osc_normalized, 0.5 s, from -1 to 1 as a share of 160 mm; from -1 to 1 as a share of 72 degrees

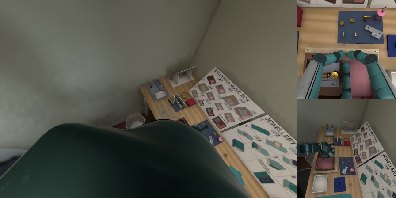R 359 -208 880, 45 -33 -83, -85 -44 -29, 19, tips 0 -14 153, 10 6 152, -24 14 152. Base. Camera 88 30 1607, 43 22 -88, 45 -89 0

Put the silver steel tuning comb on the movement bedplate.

[-0.061, -0.661, -0.069, -0.021, 0.123, -0.015, 0.75, 0.000, 0.000, 0.000, 0.000, 0.000, 0.000, 0.000, 0.000, 0.000, 0.000, 0.000, 0.000]
